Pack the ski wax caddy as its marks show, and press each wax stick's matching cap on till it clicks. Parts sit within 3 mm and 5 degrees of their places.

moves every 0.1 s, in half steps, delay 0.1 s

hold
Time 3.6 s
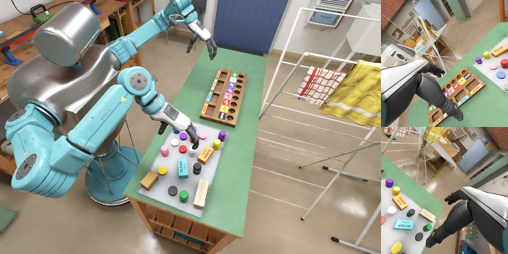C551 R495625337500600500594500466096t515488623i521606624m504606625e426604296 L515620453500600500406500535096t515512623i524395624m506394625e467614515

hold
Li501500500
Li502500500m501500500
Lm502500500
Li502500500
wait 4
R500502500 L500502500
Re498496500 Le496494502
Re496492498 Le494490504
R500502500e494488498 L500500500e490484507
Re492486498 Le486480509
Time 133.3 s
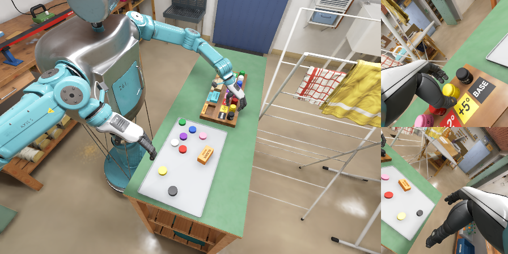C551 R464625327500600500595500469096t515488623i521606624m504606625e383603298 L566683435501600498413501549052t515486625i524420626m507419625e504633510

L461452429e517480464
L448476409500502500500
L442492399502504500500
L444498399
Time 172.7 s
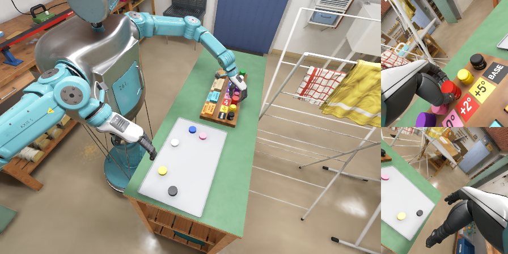C551 R464625327500600500595500469096t515488623i521606624m504606625e383603298 L570683450499600499413500549030t515475624i524430625m505431625e504621518

L500510500
L500510500t502464486
L500512500
L500516500
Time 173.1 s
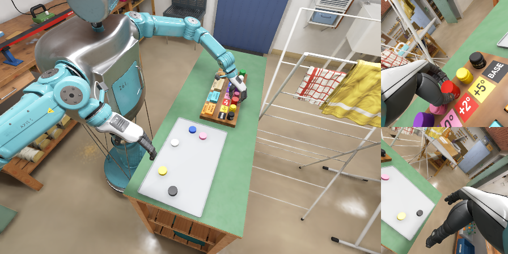C551 R464625327500600500595500469096t515488623i521606624m504606625e383603298 L570684449500600499413500549030t514475624i524430625m505431625e504622518

L500520500
L498524502
L498526502
L502502500500500500500
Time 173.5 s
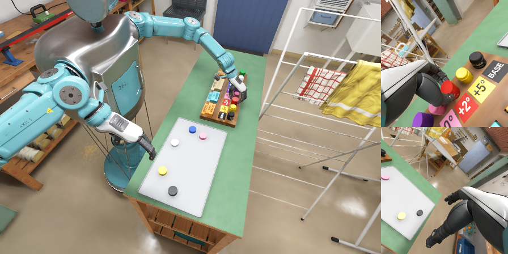C551 R463625327500600500595500469096t515488623i521606624m504606625e382603298 L570685449501600498413501549029t513476624i524431625m505432625e504622517

L500502500t506463485
hold
hold
hold
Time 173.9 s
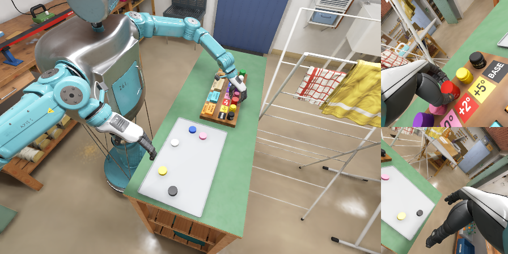C551 R464625327500600500595500469096t515488623i521606624m504606625e383603298 L570685449501600498413501549029t513476624i524431625m505431625e504622518

hold
L500504500500500502500t505465487i498517495m500517493
L498504500t502482495i499508498m500509497
L498502500t500501500i499500500m500501500
Li500499500m500499500
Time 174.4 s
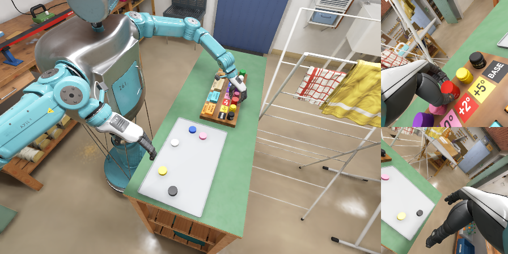C551 R464625327500600500595500469096t515488623i521606624m504606625e382603298 L570685449500600498413501549030t513476624i524430625m505431625e504622518

Lt500501500i500498500m500498500
Lt500501500i500498500m500498500
Lt500502500i500497500m500497500
Lt501507500i500493500m501493500
Lt501505500m501493500
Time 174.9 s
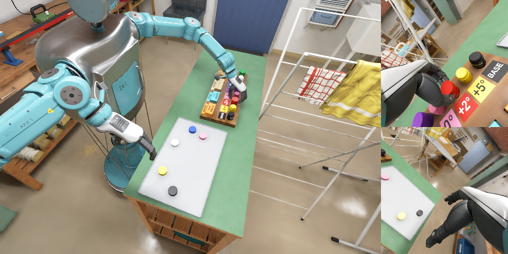C551 R464625327500600500595500469096t515488623i521606624m504606625e383603298 L570685450500600498413500549037t513479624i524427625m505427625e504622518

Li500497500m501497500
L500496500t501502500i500499500m501498500
L500484498
L494468494502502500500m500499500
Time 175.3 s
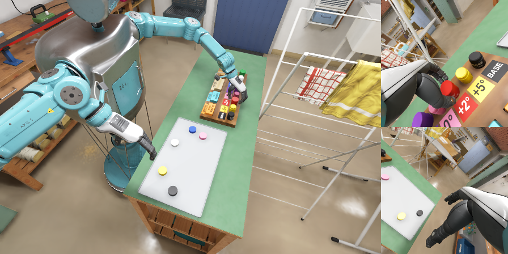C551 R464625327500600500595500469096t515488623i521606624m504606625e383603298 L570685449500600498413500549047t514484624i524422625m506422625e504622518

L476454480502506500500
L455448463500510500500
L435458445500514500500
L423476435500516500500
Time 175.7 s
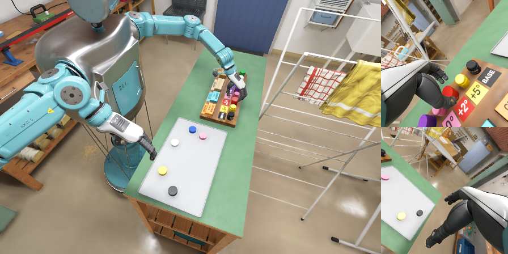C551 R464625327500600500595500469096t515488623i521606624m504606625e383603298 L565676445500600499415500552048t515485624i524422625m506421625e504619519

L417490432500518500500e508496484
L417498430500518500500e510498478
L417500430500516502500
L415502430500514502500
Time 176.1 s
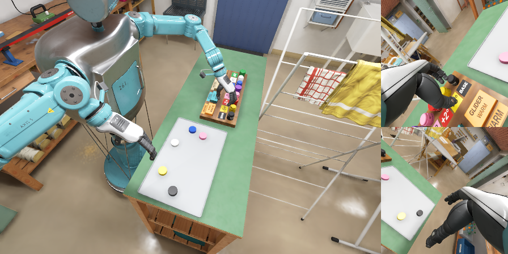C551 R464625327500600500595500469096t515488623i521606624m504606625e382603298 L546673429500600499423501564048t515485624i524422625m506421625e506619514

L415500430500516500500
L417500432500516500500
L417500432500516500500e515506446
L417500430500516500500e515504440
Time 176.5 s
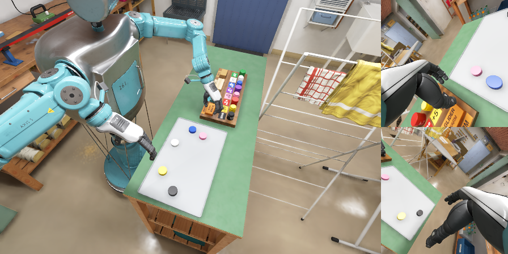C551 R464625327500600500595500469096t515488623i521606624m504606625e382603298 L530673417500600499429501571048t515485624i524422625m506421625e508621508

L417500430500516500500
L417500430500516502500
L415500432500516502500
L417502432500516500500
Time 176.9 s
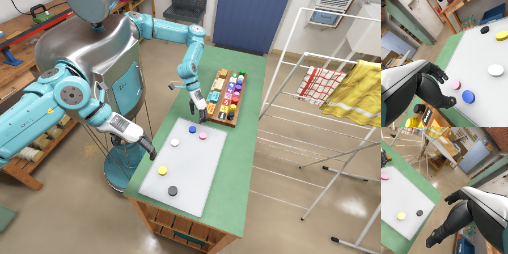C551 R464625327500600500595500469096t515488623i521606624m504606625e382603298 L512673402500600500438500578048t515485624i524422625m506421625e510623494

L417512432500516500500e496512418
L421524435500516500500e490516420
L437546447500516500500e485528438
L455562463500514500500e481538460
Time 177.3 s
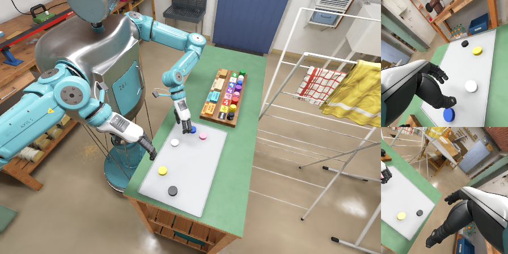C551 R464625327500600500595500469096t515488623i521606624m504606625e383603298 L493676386500600500449500586048t515485624i524422625m506421625e509628474

L474558481500510500500e486534480
L488544492498508500500e492524496
L498524498
L502508500
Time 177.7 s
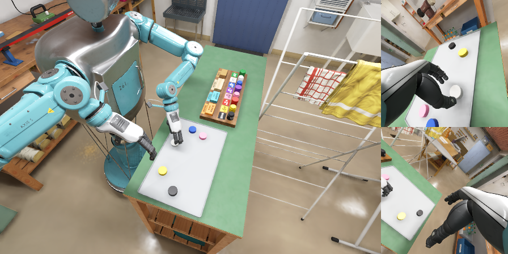C551 R464625327500600500595500469096t515488623i521606624m504606625e383603298 L488687382500600500455500589048t515485624i524422625m506421625e507632471

hold
hold
L502512500
L502524500502500500500
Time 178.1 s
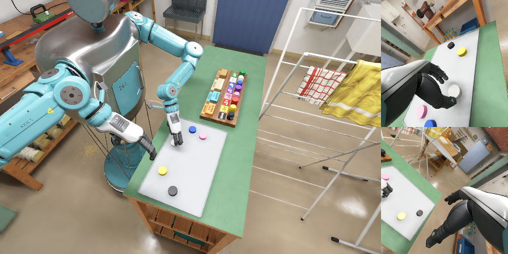C551 R464625327500600500595500469096t515488623i521606624m504606625e383603298 L489688382500600500455500589048t515485624i524422625m506421625e507633472

L502532500
L502532500500500500500t500497500i500502500m500503500
L500528500t500495500i500505500m500505500
L500522500m500505500
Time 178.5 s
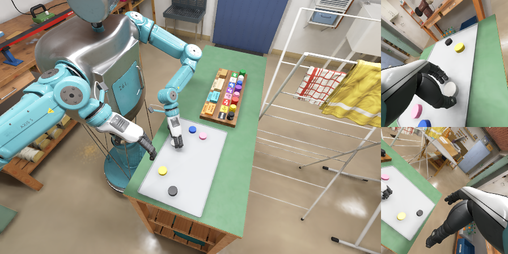C551 R464625327500600500595500469096t515488623i521606624m504606625e383603298 L489695382500600500455500589046t515484624i524423625m506423625e505636472

Lt500495500i500504500m500505500
Lt500496500i500504500m500505500
Lt500496500i500504500m500505500
Lt500496500i500504500m500505500
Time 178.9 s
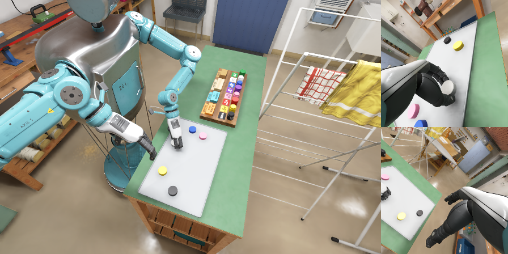C551 R464625327500600500595500469096t515488623i521606624m504606625e383603298 L489697382500600500455500589035t515479624i524428625m506429625e505638472

Lt501495499i500502500m500502499
Lt502480495i499508498m500508497
Lt503467489i498514496m499514494
Lt503464486i498517495m499517493
Li498519495m499518493
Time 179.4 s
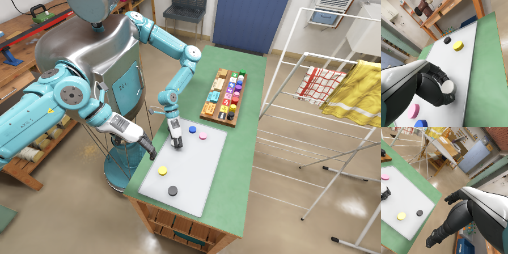C551 R464625327500600500595500469096t515488623i521606624m504606625e383603298 L489696382500600500455500589031t515476624i524429625m506431625e505638472

L500492500t503465486m500518493
L500476502
L506452508i497520494
L516428518e520452518
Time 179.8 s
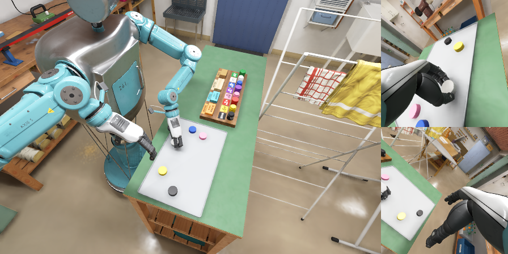C551 R464625327500600500595500469096t515488623i521606624m504606625e383603298 L489694382500600500455500589030t515475624i524429625m506431625e505637472

L531422535500494500500e525446536
L545428555500486500500e521452556
L557450571500480500500e515466574
L566470581500478500500
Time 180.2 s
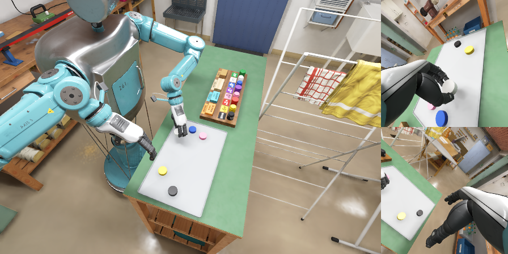C551 R464625327500600500595500469096t515488623i521606624m504606625e382603298 L497678391500600500449500586029t514475624i524429625m506433625e510625484

L570486587500478502500
L572494587500476502500
L570500587502476500500
L570502587502476500500e484484580
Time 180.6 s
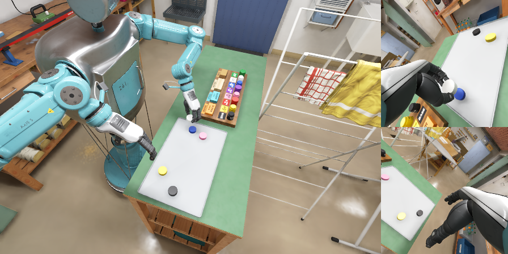C551 R464625327500600500595500469096t515488623i521606624m504606625e382603298 L509675407500600499437500578029t514475624i524429625m506433625e510624499

L572502587500476500500e479482578
L572500587500478500500e475484574
L570500587500480500500t505466487m500516494e471486571
L570500587500480500500e469486565
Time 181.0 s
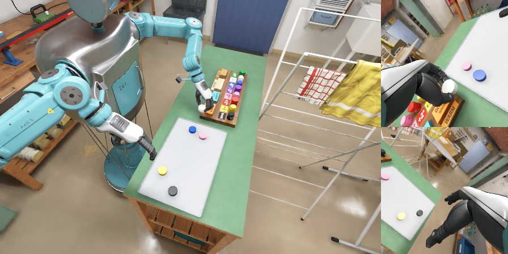C551 R464625327500600500595500469096t515488623i521606624m504606625e382603298 L524675425499600499425500566029t514475624i524429625m506433625e505621516

L572500587502482498500e471486555
L572500589502482498500e471486551
L572500587500482500500
L570500587500484500500
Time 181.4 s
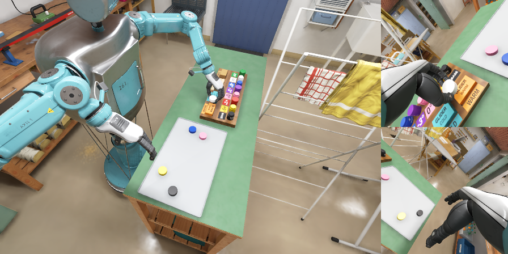C551 R464625327500600500595500469096t515488623i521606624m504606625e382603298 L539675444500600500417500555029t515475624i524429625m506433625e499618528

L570500587500484500500
L570500587500484500500
L572500587500482500500
L572500587500482498500
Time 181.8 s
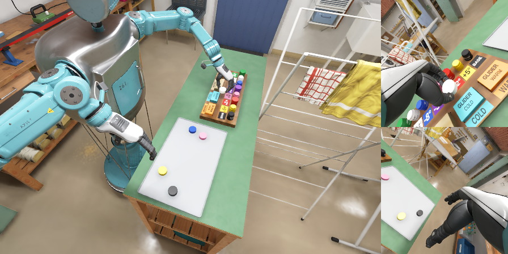C551 R464625327500600500595500469096t515488623i521606624m504606625e382603298 L556675465499600499410500543029t515475624i524429625m506433625e493616536

L570500587500482498500e494490508
L570500587500482500500
L572500587500482500500
L570504587500484500500
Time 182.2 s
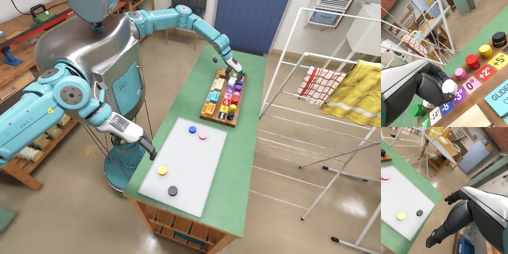C551 R464625327500600500595500469096t515488623i521606624m504606625e382603298 L571675483500600499405500531029t515475624i524429625m506433625e493615536

L568508585500484498500t506466486
L566514579500482498500
L551518563502480500500
L531520537502482500500
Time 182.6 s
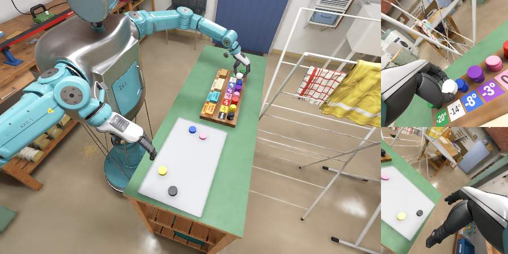C551 R464625327500600500595500469096t515488623i521606624m504606625e382603298 L585677500500600498402500519029t517475624i524429625m506433625e496617532

L512518516502488498500
hold
hold
Lt502465486i497521493m499515494
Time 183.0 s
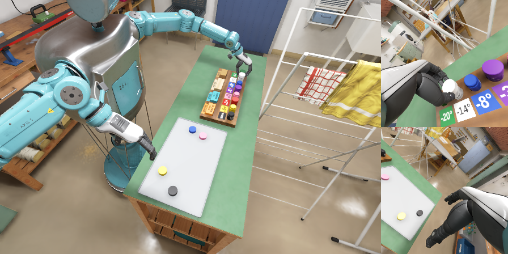C551 R464625327500600500595500469096t515488623i521606624m504606625e382603298 L588680504500600499401500512029t517475624i524429625m506433625e496618531

hold
L500500502498500500500
L502500506496500500500
L502502510494500498500
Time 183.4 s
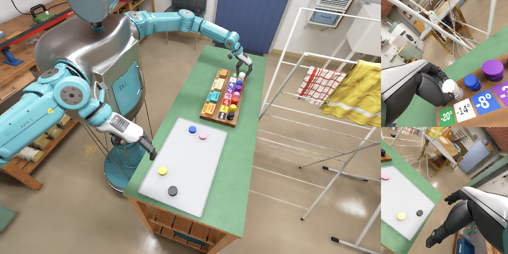C551 R464625327500600500595500469096t515488623i521606624m504606625e382603298 L588680504501600498401501512028t516475624i524429625m505433625e496618531

L500506506
L498510504498500500500
L500512500
L500512498
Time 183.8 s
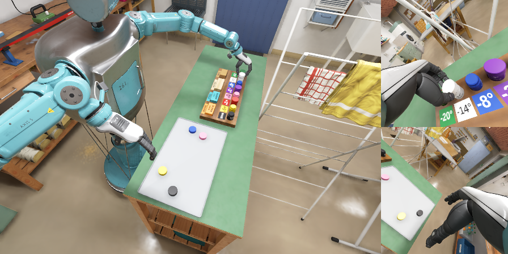C551 R464625327500600500595500469096t515488623i521606624m504606625e382603298 L588681505501600496401502512028t516475624i524429625m505433625e496619532

L500510500
L500510500
L500510500
L500510500
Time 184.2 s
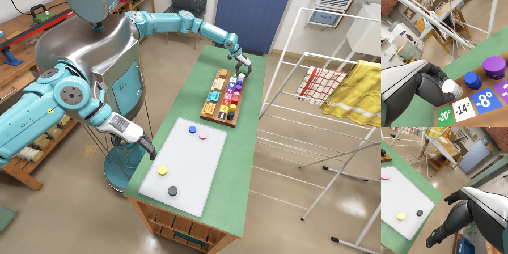C551 R464625327500600500595500469096t515488623i521606624m504606625e382603298 L588683505501600496401502512028t516475624i524429625m505433625e496620531

L500510500
L500514500t503466486
L500516500
L498520500
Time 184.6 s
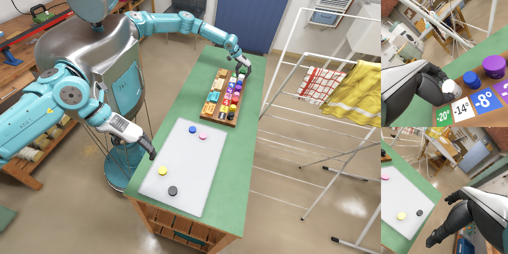C551 R464625327500600500595500469096t515488623i521606624m504606625e382603298 L588684505502600495401502512028t515475624i524429625m505433624e496620531

L498524502m501514495
L498526502
L502502500500500500500
L500502502500500502500t504464486i498518495m499515494
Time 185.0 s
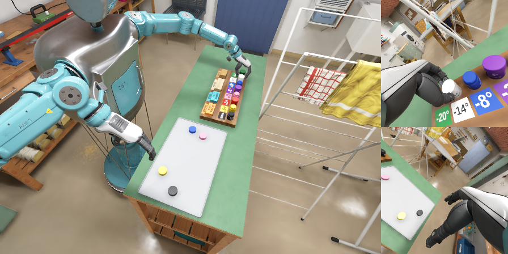C551 R463625327500600500595500469096t515488623i521606624m504606625e382603298 L588685505502600495401503512029t515476624i524430625m506434624e496621531

hold
L498504500
hold
hold
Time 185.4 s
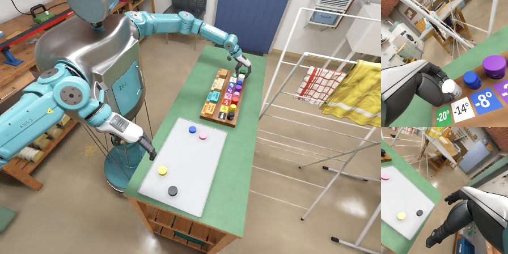C551 R464625327500600500595500469096t515488623i521606624m504606625e382603298 L588685505502600495401502512028t515475624i525430625m505434625e496620531

L498504500502500502500t503470490i497516496m501513495
L498502500t501487497i499507499m500506498
Lt500501500i500499500m499500500
Lt500501500m499499500
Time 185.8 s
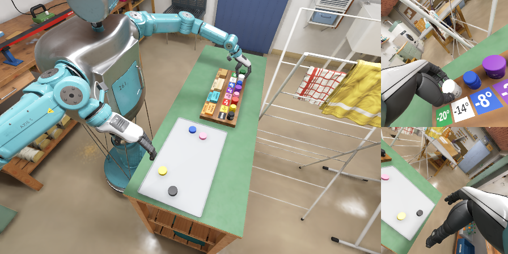C551 R464625327500600500595500469096t515488623i521606624m504606625e382603298 L588685505501600496401502512030t515476624i525429626m505433625e496620531

Lt500501500i500498500m500498500
Lt500501500i500498500m500498500
Lt500504500i500496500m500496500
Lt500508500i499493500m501492500
L500500500t500505500i499496500
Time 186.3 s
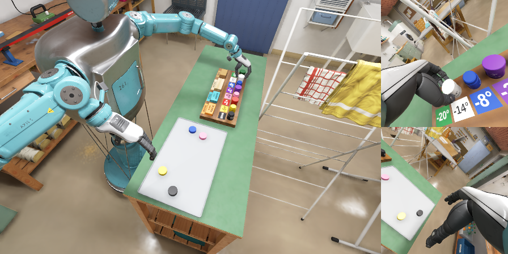C551 R464625327500600500595500469096t515488623i521606624m504606625e382603298 L588685505501600496401501512035t515478624i525426626m504430625e496620531

Li499499500m502496500
Li500502500
L500498500t500502500i500499500m501498500
L498484496i500499500
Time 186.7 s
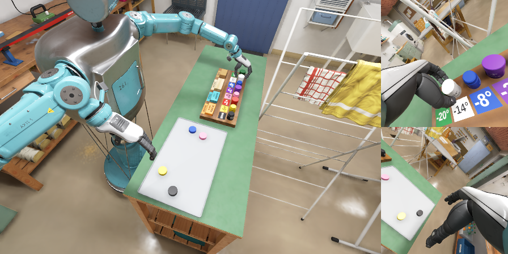C551 R464625327500600500595500469096t515488623i521606624m504606625e382603298 L588685505501600496401501512045t515484624i524423626m506424625e496620531

L492468486
L477460460
L463462435
L452472415
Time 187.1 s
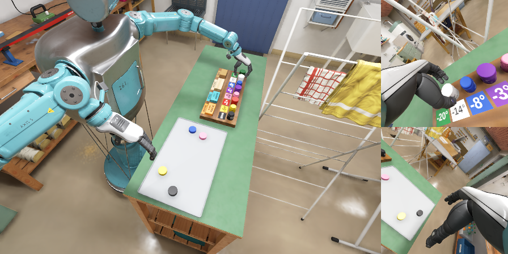C551 R464625327500600500595500469096t515488623i521606624m504606625e382603298 L585679499501600496401502512048t515485624i524422626m507422625e495618533

L446484407
L442494401502502502500e508496492
L442500399e514498484
L444500399
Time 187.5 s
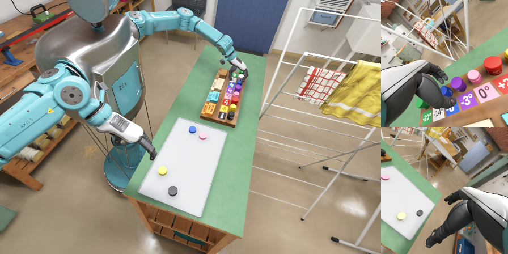C551 R464625327500600500595500469096t515488623i521606624m504606625e382603298 L573675479501600497401501512048t515485624i524422626m507422625e495617534

L444500401
L442502403
L442502401
L444500401502500500500e531508445
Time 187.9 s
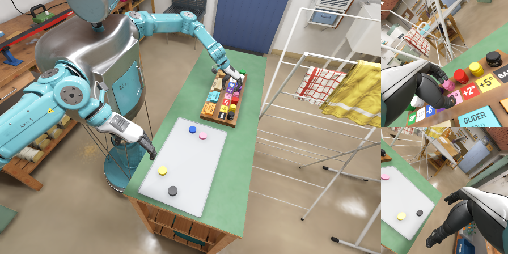C551 R464625327500600500595500469096t515488623i521606624m504606625e383603298 L559676456501600497401501512048t515485624i524422626m507422625e500620525

L444500401e533506437
L442498401e531510431
L442500401e529512423
L442500401500500502500
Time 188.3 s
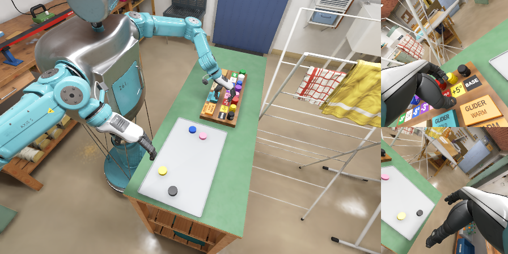C551 R464625327500600500595500469096t515488623i521606624m504606625e383603298 L549675438501600498401501512048t515485624i524422626m507422625e505621515

L444502401
L444502401502500502500
L444502401e510510402
L442506403e504508400
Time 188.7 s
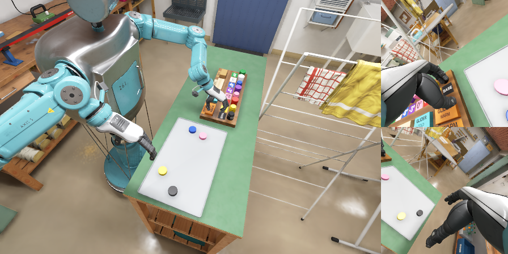C551 R464625327500600500595500469096t515488623i521606624m504606625e383603298 L537676417500600499401500512048t515485624i524422626m507422625e510624497

L444514405e496512402
L450534417
L461548431502500500500
L475552458
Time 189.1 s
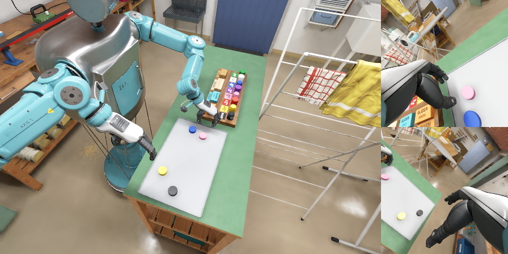C551 R464625327500600500595500469096t515488623i521606624m504606625e382603298 L526681398500600500401500512048t515485624i524422626m507422625e509627476

L490542482
L498524496
hold
L500502500
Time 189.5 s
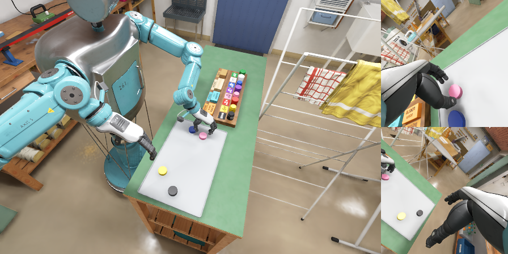C551 R464625327500600500595500469096t515488623i521606624m504606625e382603298 L524688394500600500401500512048t515485624i524422626m507422625e506632470

hold
hold
L502512500
L502524500
L500532500
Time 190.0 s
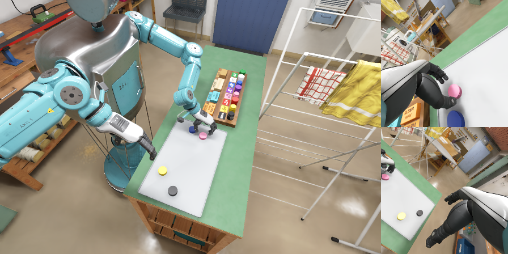C551 R464625327500600500595500469096t515488623i521606624m504606625e382603298 L524690394500600500401500512048t515485624i524422626m507422625e506633470

L500534500t500497500i500503500m500502500
L500530500t500495500i500505500m500505500e496508498
L500520500i500505500
L500508500t500496500i500505500m500504500
